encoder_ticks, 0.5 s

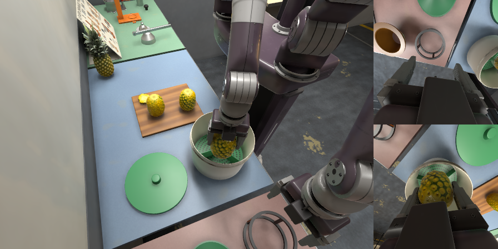R joints -60 54 14 63 0 48 3, 321 258 995, 0 0 -100, 83 -56 0, 76. L joints 52 27 26 95 0 32 -52, 302 503 1031, 0 1 -100, 0 -100 -1, 94. Torso joints 832. Base. Camera 552 494 1496, -25 -55 -80, -91 41 0
1370,2666,2212,2764,2049,2599,2086,76,2644,2351,2342,3133,2048,2408,1452,94,832,0,0,2048

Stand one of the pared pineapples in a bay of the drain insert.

1369,2814,2226,2679,2049,2519,2087,66,2644,2350,2342,3134,2048,2407,1452,94,832,0,0,2048
